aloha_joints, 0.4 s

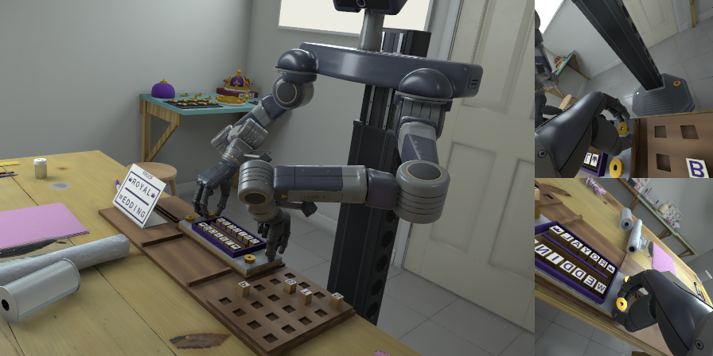R joints 68 45 -106 129 10 -86 58, 398 -151 51, 7 0 -100, 100 -2 7, 23, tips 21 30 123, 24 67 125, 6 69 126, -10 43 56, -22 42 51. L joints 30 74 -92 74 114 -97 -108, 402 105 51, -6 -3 -100, 89 45 -6, 28, tips 15 -26 124, 23 -68 125, 6 -68 126, -10 -40 65, -21 -39 59. Torso joints 488. Base. Camera 1062 742 530, -66 -69 -32, -74 66 10
[0.526, 1.295, -1.598, 1.283, 1.984, -1.699, -1.887, 0.29, 0.015, -0.026, 0.124, 0.023, -0.068, 0.125, 0.006, -0.068, 0.126, -0.010, -0.040, 0.065, -0.021, -0.039, 0.059, 1.179, 0.789, -1.854, 2.249, 0.172, -1.496, 1.013, 0.24, 0.021, 0.030, 0.123, 0.024, 0.067, 0.125, 0.006, 0.069, 0.126, -0.010, 0.043, 0.056, -0.022, 0.042, 0.051, 0.488, 0.000, 0.000, 0.000]

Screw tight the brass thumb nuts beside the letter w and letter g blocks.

[0.544, 1.315, -1.581, 1.303, 2.008, -1.693, -1.837, 0.26, 0.014, -0.026, 0.124, 0.023, -0.068, 0.126, 0.006, -0.063, 0.124, -0.010, -0.040, 0.065, -0.021, -0.039, 0.058, 1.158, 0.828, -1.793, 2.269, 0.250, -1.499, 0.976, 0.23, 0.021, 0.030, 0.123, 0.023, 0.065, 0.125, 0.006, 0.070, 0.126, -0.010, 0.042, 0.055, -0.022, 0.042, 0.050, 0.487, 0.000, 0.000, -0.001]
